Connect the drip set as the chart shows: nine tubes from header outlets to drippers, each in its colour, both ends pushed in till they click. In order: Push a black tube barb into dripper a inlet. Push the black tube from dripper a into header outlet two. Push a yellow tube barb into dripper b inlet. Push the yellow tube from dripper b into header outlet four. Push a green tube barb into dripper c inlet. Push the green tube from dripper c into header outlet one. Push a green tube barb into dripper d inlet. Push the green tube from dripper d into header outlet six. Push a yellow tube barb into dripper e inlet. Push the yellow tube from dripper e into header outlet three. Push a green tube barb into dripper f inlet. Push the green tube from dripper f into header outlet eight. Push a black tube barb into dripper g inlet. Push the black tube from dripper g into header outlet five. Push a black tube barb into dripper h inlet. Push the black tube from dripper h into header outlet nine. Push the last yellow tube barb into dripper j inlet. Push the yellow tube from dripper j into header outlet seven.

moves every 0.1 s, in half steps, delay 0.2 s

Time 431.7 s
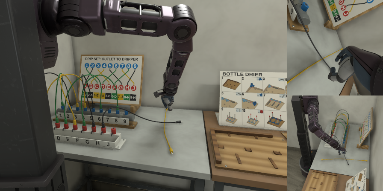C516 R536585474533594509475500597012t515522590i514556591m506536563r492533555l482533550e527492405

R553532547506502470500e481542555
R536542536507502478500e479552547
R521556519503502486500
R506544508
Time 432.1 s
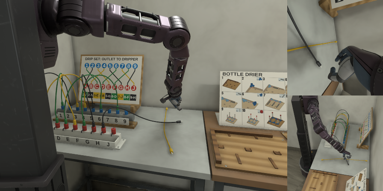C516 R547590483551585512476500597012t515522590i514556591m506536563r492533555l482533550e524501415

R500526500
R496512496
R496506498
R498504498
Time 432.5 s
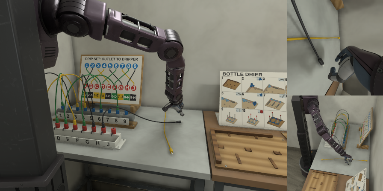C516 R549598485554583513477500597012t515522590i514556591m506536563r492533555l482533550e521507418

hold
hold
hold
hold
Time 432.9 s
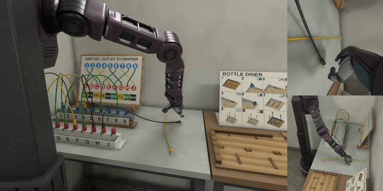C516 R549599485554583513477500597012t515522590i514556591m506536563r492533555l482533550e521507418

R496496500
hold
R496496500
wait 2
R498498500
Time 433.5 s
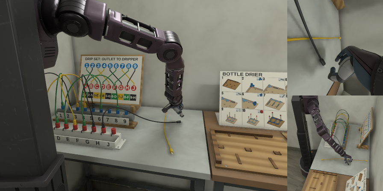C516 R549598485554583513477500597012t515522590i514556591m506536563r492533555l482533550e521507418

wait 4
R492526500500496500500
R486552499500494500500
R486554497
R492534498
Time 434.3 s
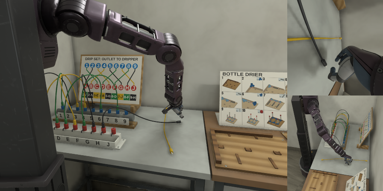C516 R548604485554583514474500597012t515522590i514556591m506536563r492533555l482533550e519512419

R496518498
R498508498
hold
hold
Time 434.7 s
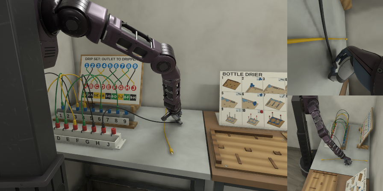C516 R548609485554583514474500597012t515522590i514556591m506536563r492533555l482533550e516518420

hold
R496498500t500505500i501496500
hold
Ri500496500
Ri500496500
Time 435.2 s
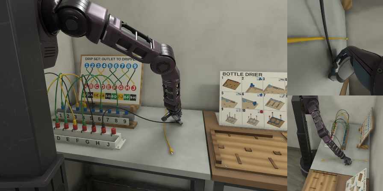C516 R548609485554583514474500597007t515525590i515554591m506536563r492533555l482533550e516518420

Ri500496500
Rt500497500i501496500
Rt500499499i500499499
Rt500506497i501495497m500500498r500501498l500500498
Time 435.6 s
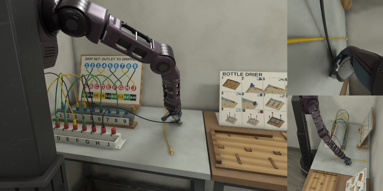C516 R548609485554583514474500597005t515525590i515550591m506536563r492533555l482533550e516518420

Rt501512495i502491494m500500497r500500497
Rt500508497i501493497l501500498
Rt500504499i500495498m500500497r500500498l501501498
Rm500500497r500500498
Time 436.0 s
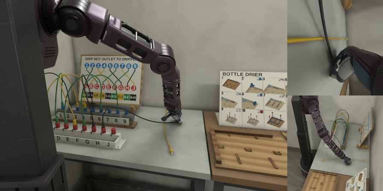C516 R548609485554583514474500597002t515528589i516549590m506536560r492534553l482533548e516518420

Ri501495498r500500498l500500498
Rt501505499i501494498m500500497r500500498l500500498
hold
Rt501505498m500500497r500500498l500500498
Re499510488
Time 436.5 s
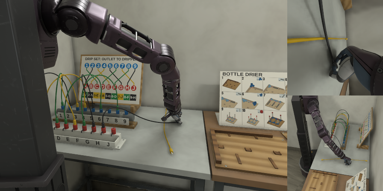C516 R548609485554583514474500597003t515527590i515549591m506536556r492534550l482534545e516518420

Re499518480
Rm500501499r500501499l500501499e499520478
hold
Rt500507497i501493496m500501499e495518482
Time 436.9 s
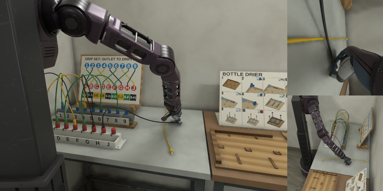C516 R548609485554583514474500597003t515527590i515549591m506536554r492534549l482534544e516520417

Rt500506498r499501499l500501499
Ri501494497e495518482
Rt500507497i501493496
Rt500506498i501494497r500501499
